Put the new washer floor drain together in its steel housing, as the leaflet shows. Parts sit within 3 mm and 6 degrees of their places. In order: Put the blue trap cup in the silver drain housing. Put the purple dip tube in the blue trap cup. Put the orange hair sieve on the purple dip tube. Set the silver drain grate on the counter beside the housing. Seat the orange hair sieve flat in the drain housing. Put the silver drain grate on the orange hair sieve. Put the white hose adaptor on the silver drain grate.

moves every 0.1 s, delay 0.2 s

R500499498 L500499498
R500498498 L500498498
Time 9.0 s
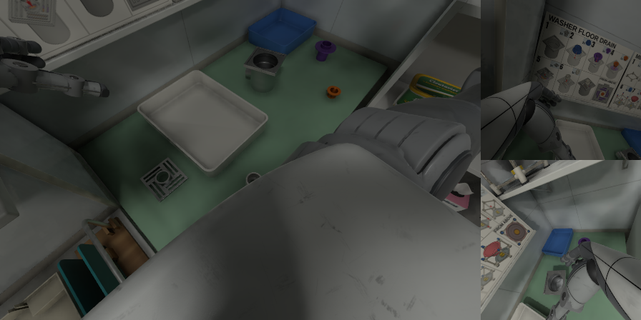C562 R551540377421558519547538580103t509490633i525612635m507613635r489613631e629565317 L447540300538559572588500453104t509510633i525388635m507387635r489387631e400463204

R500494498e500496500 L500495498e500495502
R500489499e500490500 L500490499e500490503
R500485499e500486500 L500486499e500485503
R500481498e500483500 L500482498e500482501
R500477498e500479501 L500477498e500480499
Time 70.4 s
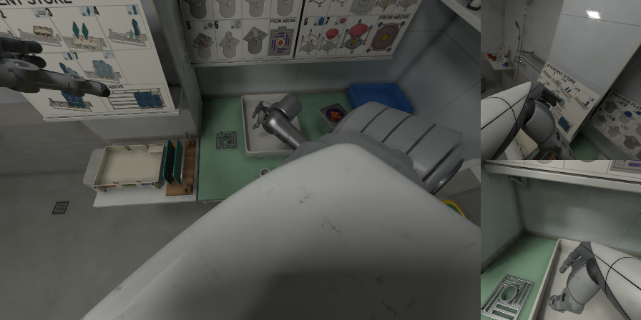C562 R515669386456590495500506600031t513518634i516583635m507547580r489543571e588634292 L447540300538559572588500453104t509510633i525388635m507387635r489387631e400463204

R460523492501493500500
R472521494501497500500
R483517495
R491511497
hold
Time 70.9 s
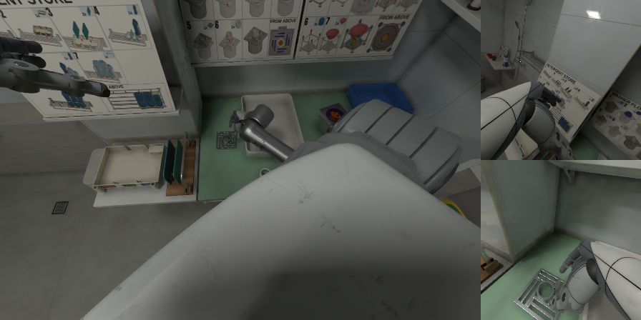C562 R491681382460591489481504598031t513518634i516583635m507547580r489543571e576639297 L447540300538559572588500453104t509510633i525388635m507387635r489387631e401463204

R500501499
hold
hold
hold
R496507498
R493515498
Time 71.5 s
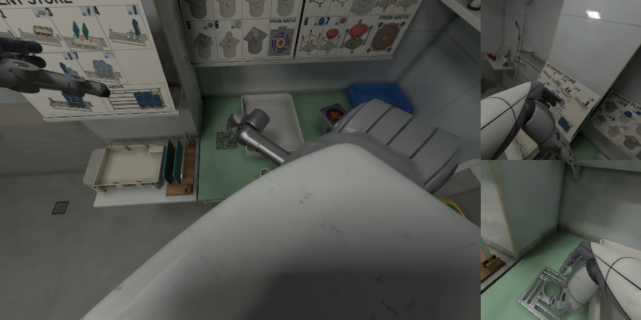C562 R489684382460591489480503598031t513518634i516583635m507547580r489543571e573640296 L447540300538559572588500453104t509510633i525388635m507387635r489387631e401463204

R492517497
R492516497
R496511498
R499506499t500502500i500499500
R500503499t501505500i500495500
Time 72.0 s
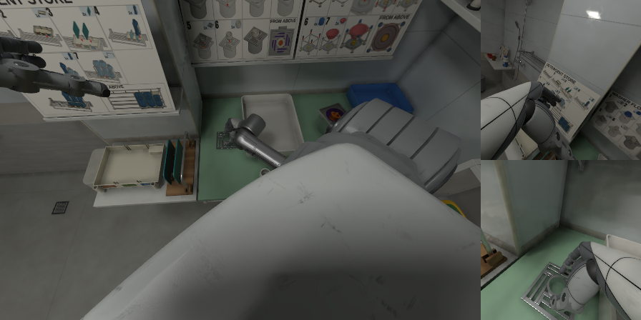C562 R485691381460591489480503598031t513518634i516583635m507547580r489543571e569642295 L447540300538559572588500453104t509510633i525388635m507387635r489387631e401463204

hold
Rt500501500
Rt500499500i500495500
Ri500495500
Ri500495500
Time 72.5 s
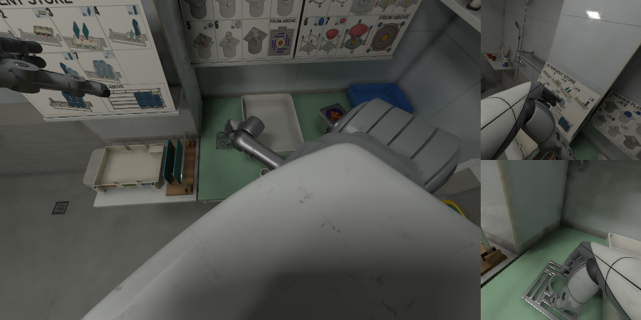C562 R485693381460591489481503598026t514521634i517580635m507547580r489543571e568642294 L447540300538559572588500453104t509510633i525388635m507387635r489387631e401463204

Rt500504499
Rt501514498i501488497m500500498r500500498
Rt502524495i502479494m500500496r500500497
Rt502526494i503475492r500500497
Rt502527493i503474492m500500497r500500497
Rt502526493m500500497r500500497
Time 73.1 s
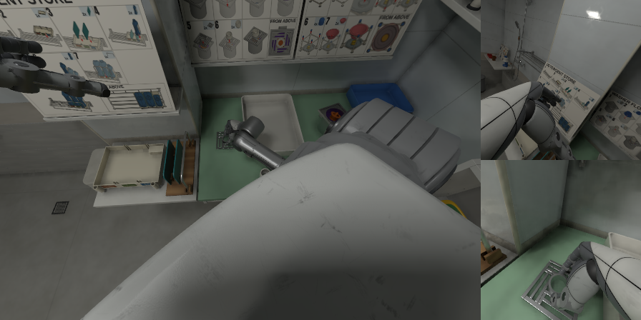C562 R485693381460591489481503598023t514522634i516576635m507547578r489543569e568642294 L447540299538559572588500453104t509510633i525388635m507387635r489387631e401463204

Rt502526493m500500497r500500497
R500496497t502526493m500500497r500501497
R500492494t502526493m500500497r500501497
R499484491t502526493m500500497r500501497
R500477488500501501500t501526493m500500497r500501497
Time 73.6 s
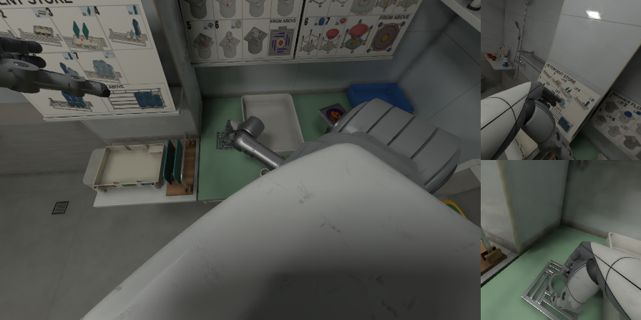C562 R485693380460591489481503598022t514523634i515576635m507547573r489544565e568642294 L447540300538559572588500453104t509510633i525388635m507387635r489387631e401463204

R504468484500503500500t501526493m500501497
R509462481500506500500t501526493r500501498
R519457481499508500500t501526493r500502499e511499484
R530456483499510500500t501526493e516497484
R540459488499512500500t501526493e518495483
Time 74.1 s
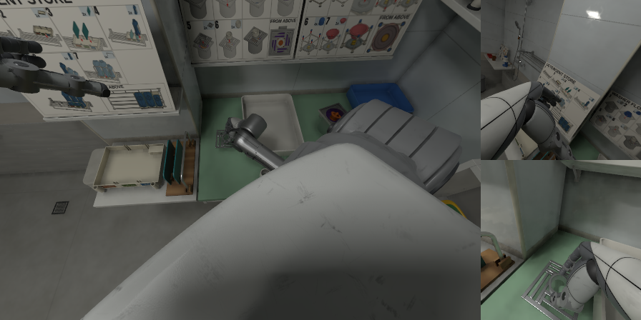C562 R487680374459591491486503599023t514523634i515576635m507548568r489545561e570642287 L447540299538559572588500453104t509510633i525388635m507387635r489387631e401463204

R548465493498514500500t501526493
R554471498498515499500t501526493
R558476502498516499500t501526493
R560481505498518499500t500526493
R561484507499519499500t500526493
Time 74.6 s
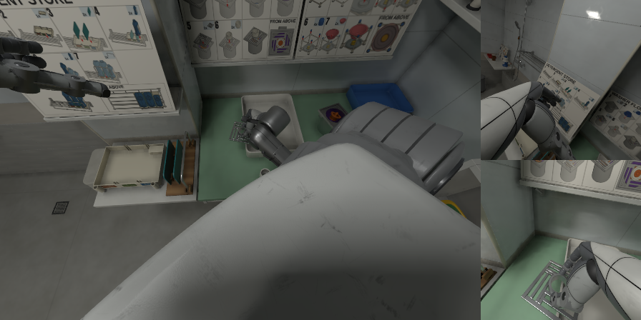C562 R509660369458591499509505599023t514523634i515576635m507548568r489547560e580640277 L447540300538559572588500453104t509510633i525388635m507387635r489387631e401463204

R561487509499519499500t500526493e515493492
R561490510499519499500t500526493e515493495
R561492512499519499500t500526493i505474492
R562494513498519499500t500526493
R561495514498519499500t500526493
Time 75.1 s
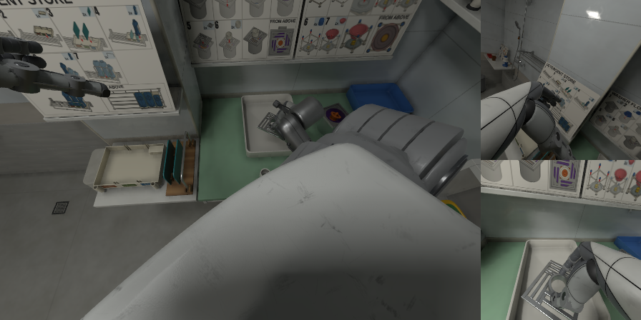C562 R541653374460591511542508590023t514523634i515576635m507548568r489547560e588636271 L447540300538559572588500453104t509510633i525388635m507387635r489387631e400463204

R561497514499518499500t500526493e509495506
R561498515499517498500t500526493e511494508
R561499516499517498500t500526493e510494511
R561500516499516499500t500526493e510493513
R560502516499514499500t500526493e511493514
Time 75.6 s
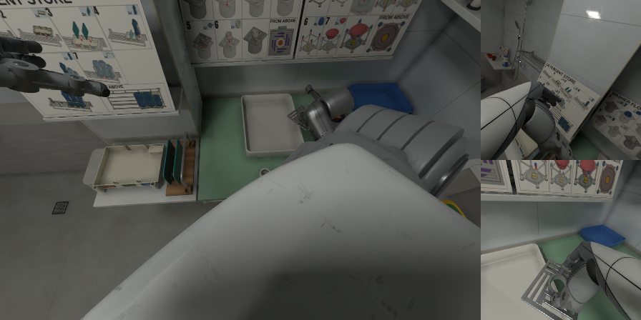C562 R574651383466592520569510571023t514523634i518575635m507548568r489547560e594633273 L447540300538559572588500453104t509510633i525388635m507387635r489387631e400463204

R559502517500512498500t500526493e512492516
R555503517500510499500t500526493i502475492e512491516
R547503515500506499500t500526493
R538503512t500526493
R528502508t500526493
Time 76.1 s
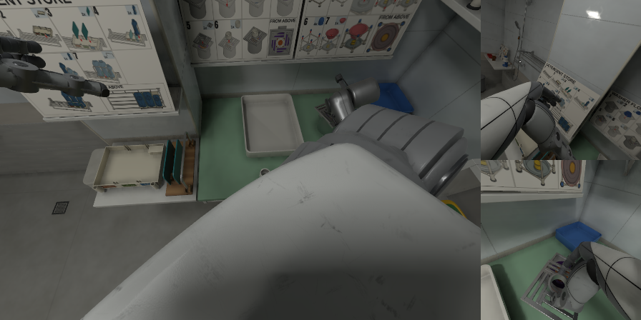C562 R606653393472592526584511553023t514523634i518575635m507548568r489547560e600629280 L447540300538559572588500453104t509510633i525388635m507387635r489387631e400463204

R518501505t500526493
R508500502t500526493
R502499500t500526493
Rt500526493
Rt500526493
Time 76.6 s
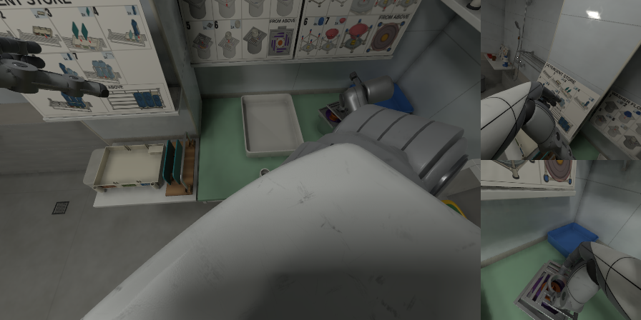C562 R619656397473593526585511551023t514523634i518576635m507548568r489547560e603626284 L447540300538559572588500453104t509510633i525388635m507387635r489387631e400463203

Rt501526493
Rt501526493
Rt501526493
Rt501526493
R500497497t501526493
R498493491t501526493
R496490483t501526493
R498490471501500500500t501526493
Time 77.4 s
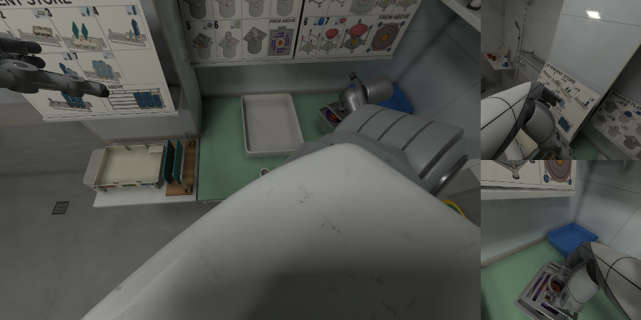C562 R619656397473593526585510551023t514523634i518576635m507548568r489547560e603626284 L447540300538559572588500453104t509510633i525388635m507387635r489387631e400463204

R502495460502500500500t501526493
R506503454502500499500t501526493e499500453
R509512452502500499500t501526493
R510522456502500500500t501526493
R510529462502500500500t501526493
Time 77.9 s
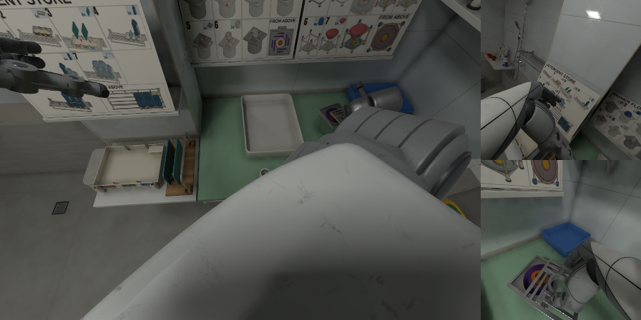C562 R620654381474592528586508551023t514523634i518576635m507548568r489547560e603627267 L447540299538559572588500453104t509510633i525388635m507387635r489387631e400463203

R509537468502500499500t501526493
R508541474502500499500t501526493
R506544480502500499500t501526493
R504544485502500499500t501526493
R502538490t501526493
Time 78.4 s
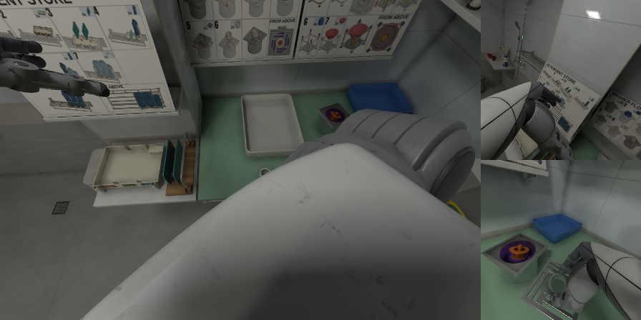C562 R625671363475592532586505552023t514523634i518576635m507548568r489547560e594629247 L447540300538559572588500453104t509510633i525388635m507387635r489387631e400463204

R501530494t501526493
R500521497t502526493
R500513498t502526493e496502502
R500507499t502526493e499501501
R500503499t502526493e499501501
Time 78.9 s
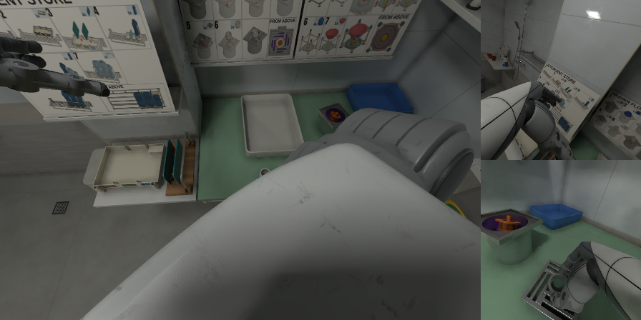C562 R626691358476591533585504552023t514523634i518576635m507548568r489547560e586633246 L447540300538559572588500453104t509510633i525388635m507387635r489387631e400463204

R500500499t502526493e499501500
Rt502526493e499500500
Rt502526493
Rt502526493
Rt502526493
Rt502526493
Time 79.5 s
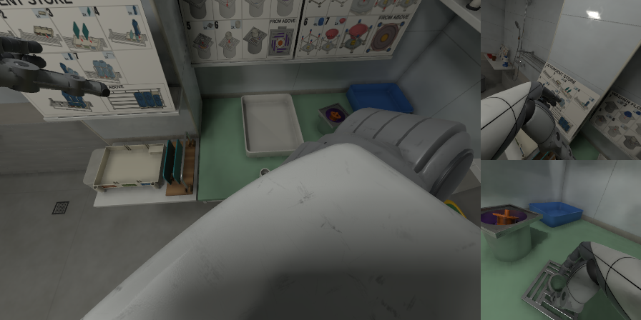C562 R626693359476591533586504552023t514523634i518576635m507548568r489547560e586633247 L447540300538559572588500453104t509510633i525388635m507387635r489387631e400463204

Rt501520496i501481495
Rt500507499i500493499
Rt500499500i500501500
R500498499
R500497499t500499500i501501500
R500492499501500500500
R500487499t500505499i499496499m500499512r500496511
R499483498t501515498i500486497m500499510r500497509
R499480499t502524495i501478494m500500504r500499504
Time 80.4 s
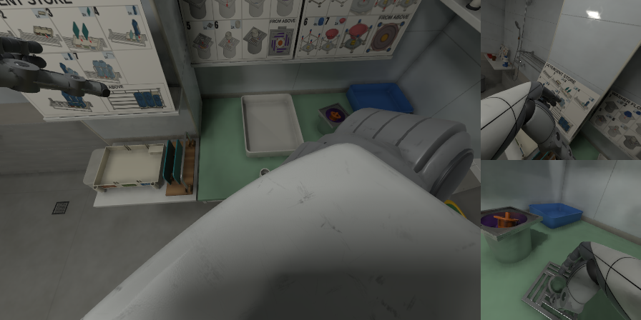C562 R626692359476591534586503552026t514520634i518578636m507548568r489547560e586633246 L447540300538559572588500453104t509510633i525388635m507387635r489387631e400463204

R497476504498503501500t499498501i499503501m500500504r500500503
R495472512497506502500t499493502i499507503m500500503
R493468523494511503500t498493503i498507504e508505531
R493465533491516504500t500502501i499498501
R494464541488521506500t500507499i500494498
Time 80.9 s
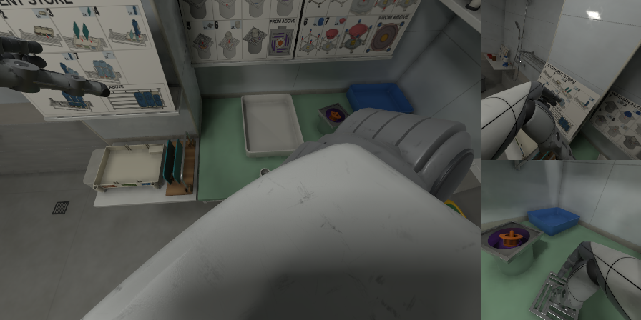C562 R625679362477592533589506546015t515528634i517572635m507547580r489544570e588632248 L447540300538559572588500453104t509510633i525388635m507387635r489387631e400463205

R495466545486523506500t500503500i500498499
R495468548487523506500
R496472548488521505500
R498478542490515504500
R499486535494510502500e499483553
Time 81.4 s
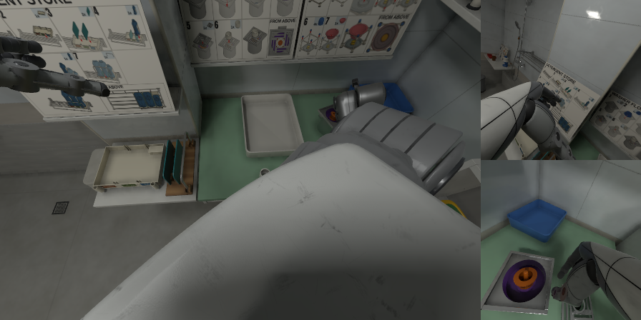C562 R622662385477595522597522506009t516532634i516568635m507547580r489544571e590634284 L447540300538559572588500453104t509510633i525388635m507387635r489387631e400463204

R500496524497505501500
R501502514
R500502506
hold
hold
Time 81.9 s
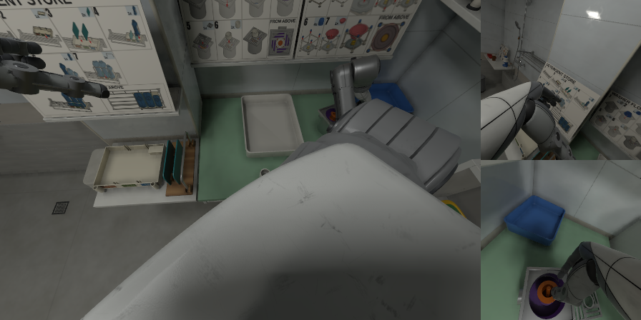C562 R622659399476596517596526491009t516532634i516568635m507547580r489544571e589628309 L447540299538559572588500453104t509510633i525388635m507387635r489387631e400463203

hold
hold
R497507500
R494515502
R494518502
R495516501
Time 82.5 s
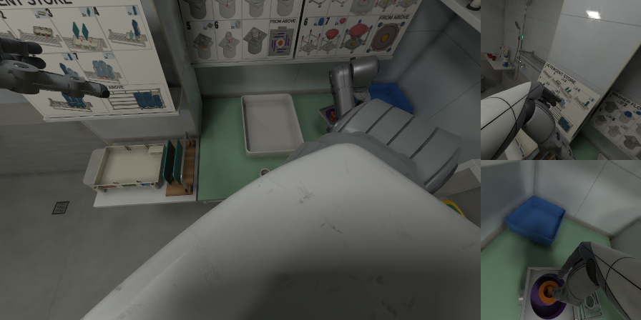C562 R621660400476596517596525491009t516532634i516568635m507547580r489544571e589628309 L447540299538559572588500453104t509510633i525388635m507387635r489387631e400463204

R497511500
R499506499t500502500
R500503499t501505500i500496501
Rt501505500
Rt501505500i501495500
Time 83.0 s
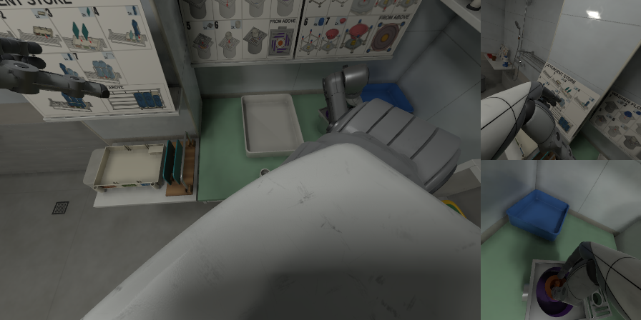C562 R619668401476596517596525491009t516533635i516568635m507547580r489544571e586630309 L447540299538559572588500453104t509510633i525388635m507387635r489387631e400463204

Rt501505500i501494500
Rt501505500i501493500
Rt500501500i500495500
Rt501505498i501495497
Rt501509497i502491496m500500497r500500498
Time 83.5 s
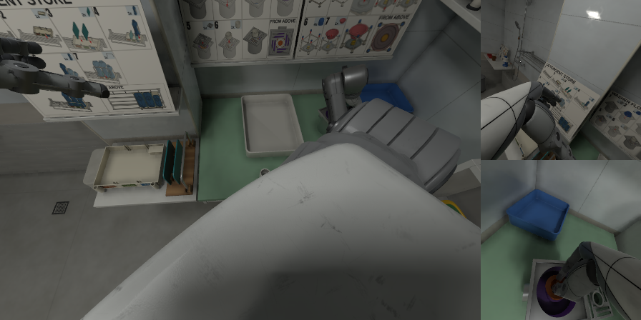C562 R619669401476596517596525491000t517539635i517562637m507547580r489544571e586630309 L447540299538559572588500453104t509510633i525388635m507387635r489387631e400463204

Rt501514495i502489495r500500497
Rt501512496m500500496r500500497
Rt501512496m500500497r500500497
Rt501511496i502488496m500500497r500500497
Rt501512496m500500497r500500497
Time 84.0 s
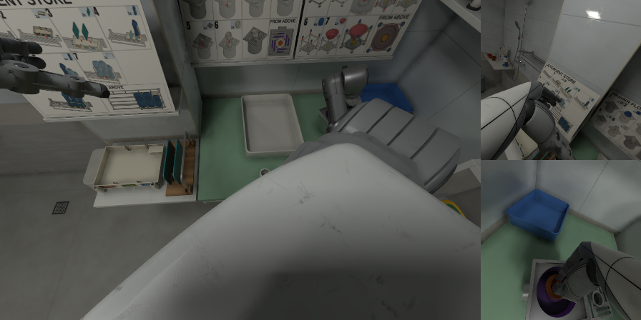C562 R619669401476596517596525491000t517540634i518561636m507547577r489544569e586630309 L447540299538559572588500453104t509510633i525388635m507387635r489387631e400463204

R499498498502500498500t501512496m500500497r500501497
R498497498504500496500t501511497m500500497r500501497
R498497497505500495500t501511497m500500497r500501497
R498497497506500494500t501512497m500500497r500501497
R499498497506500493500t501512496m500500497
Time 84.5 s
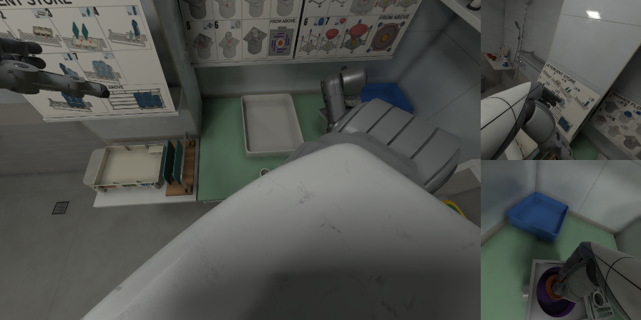C562 R619668401479596519597523492000t517540634i518561636m507547572r489544564e586631307 L447540299538559572588500453104t509510633i525388635m507387635r489387631e400463204

R498499497506500493500
R497500496507500493500t501512496m500501498r500501499
R496501495508500492500t501511496e498507483
R496502495508500492500
R497503495507500493500t501511496
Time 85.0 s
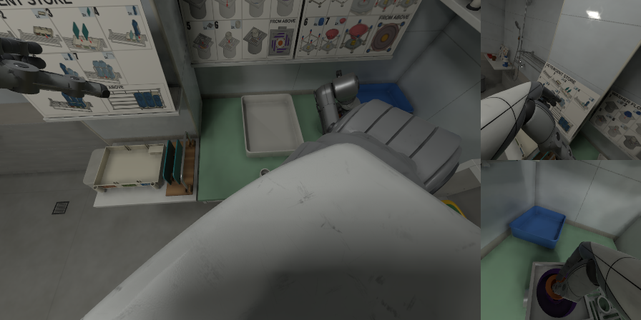C562 R618668400491595530599511494000t517540634i518561636m507548569r489546561e584634300 L447540299538559572588500453104t509510633i525388635m507387635r489387631e400463204

R497504496506500495500t501512497
R497505497505500496500t501512497
R498505497503500497500t501512497
R499504498t501512496
R500504499
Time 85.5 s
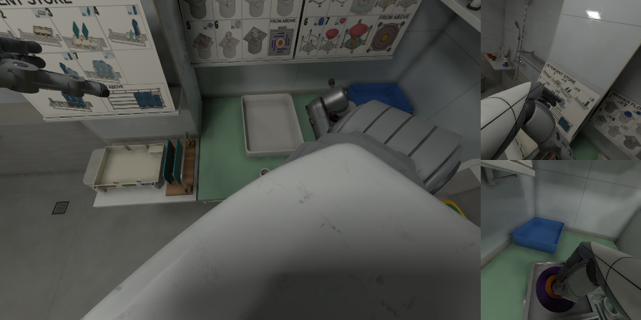C562 R617670399502591541600500495000t517540635i518561636m507549568r489546560e582637293 L447540300538559572588500453104t509510633i525388635m507387635r489387631e400463204

R500503499
R500502498
hold
hold
hold
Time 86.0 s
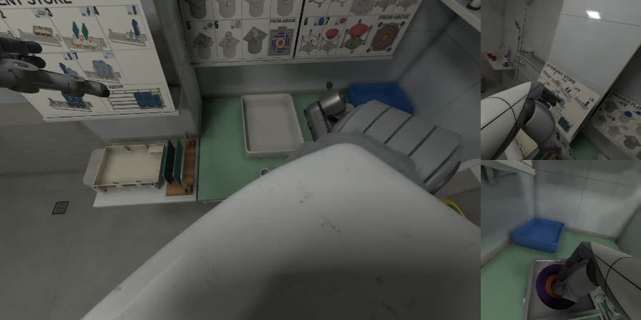C562 R617672399503591542600499495000t517540634i518561636m507549568r489546560e581638292 L447540300538559572588500453104t509510633i525388635m507387635r489387631e400463204

R500501499
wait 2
R500500499t501507498i501493498
R500499499t500501500i500499500
Rt500499500i500501500
R500498499
R500493499t500499500i500501500
R500487498t500501500i500499500
R500480498t500498500i500502500
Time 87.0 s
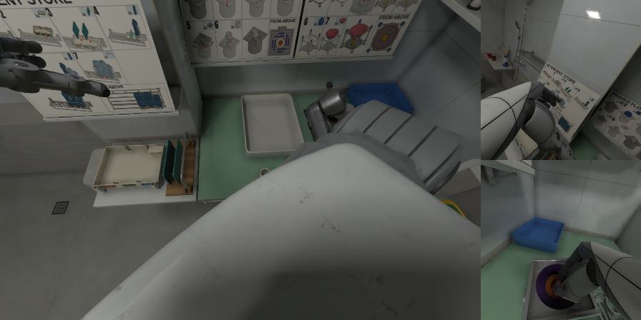C562 R617672399503591542600499495001t516538635i518563636m507549568r489546560e581638292 L447540300538559572588500453104t509510633i525388635m507387635r489387631e400463204

R500475498t499495499i499505499m500500502r500499502e506496503
R501476495500499500500t499490499i499509499m500499505r500499506e508496499
R503481489500498500500t498489499i499511499m500497506r500497507e508498493
R506489480500495500500t498489500i499511500m500499507r500498507e510499480
R509497470500492501500t498490500i499511500r500499505e513498465
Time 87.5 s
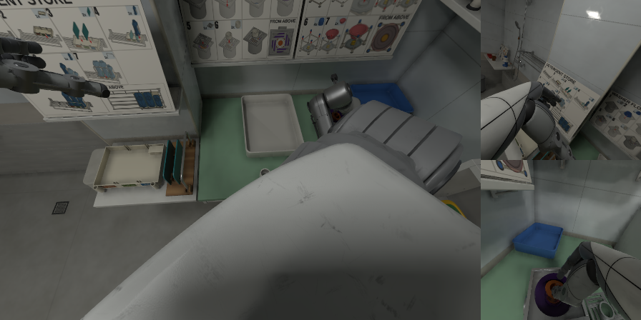C562 R617661398503591542600499496010t515532634i517569635m507548571r489545564e584637292 L447540300538559572588500453104t509510633i525388635m507387635r489387631e400463204

R512506461500488501500t499492500i500509500m500501504r500500504e517496450
R514513454500484501500m500500504e520491438
R515519450500480502500e521484431
R515523450500478502500e521478431
R514526453500479502500e517476440
